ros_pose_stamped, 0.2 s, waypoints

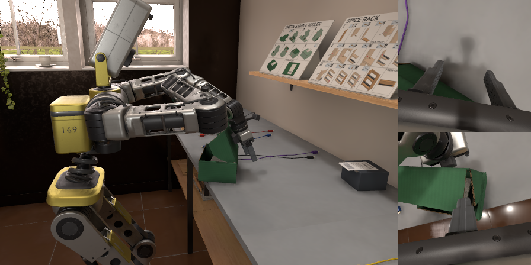R 394 -19 211, 62 11 -78, 0 -99 -14, 0. L 586 15 82, 40 0 -92, 0 -100 0, 70. Base. Camera 141 -1064 511, 20 94 -28, 98 -21 1
right_pose: {position: {x: 0.3936, y: -0.0194, z: 0.2109}, orientation: {x: -0.943, y: 0.024, z: -0.324, w: 0.064}}
right_gripper: {position: 0.0000}
left_pose: {position: {x: 0.5862, y: 0.0153, z: 0.0816}, orientation: {x: -0.979, y: 0.001, z: -0.203, w: 0.001}}
left_gripper: {position: 0.0699}
base: {forward: 0.0000, left: 0.0000, turn_left: 0.000}

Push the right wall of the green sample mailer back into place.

right_pose: {position: {x: 0.3621, y: -0.0230, z: 0.2009}, orientation: {x: -0.943, y: 0.024, z: -0.325, w: 0.064}}
right_gripper: {position: 0.0130}
left_pose: {position: {x: 0.5859, y: 0.0153, z: 0.0825}, orientation: {x: -0.979, y: 0.001, z: -0.206, w: 0.003}}
base: {forward: 0.0000, left: 0.0000, turn_left: -0.001}
